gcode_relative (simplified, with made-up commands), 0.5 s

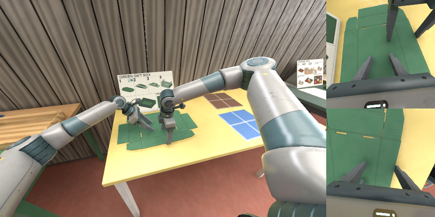R 551 -175 19, 8 0 -100, -100 4 -8, 101. L 652 -103 19, -4 -61 -79, -100 6 0, 60. Base. Head -17 35. Camera 136 -27 520, 78 -24 -58, -30 -95 0

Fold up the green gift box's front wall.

T1 G91 G1 X1.0 Y-0.1 Z17.2 A0.1 B-8.8 C-0.1 S98.9
T2 G91 G1 X0.0 Y0.0 Z0.0 A0.0 B0.0 C0.0 S60.0
